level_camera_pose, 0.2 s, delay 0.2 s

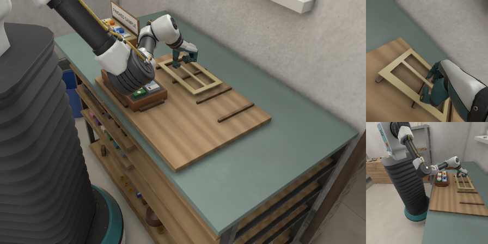R 27 668 1068, 1 100 -2, 73 0 69, 13, tips 17 26 106, 18 66 108, 7 43 75, -10 40 66, -21 40 59. Base. Camera 743, 3 67 74, 100 -4 0
R507667517501600498573500569013t500500500i500500500m500500500r500500500l500500500 B500500500

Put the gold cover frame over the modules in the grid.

R513669518500600500581500559012t500502500i500501500m500501500r500500501l500499500
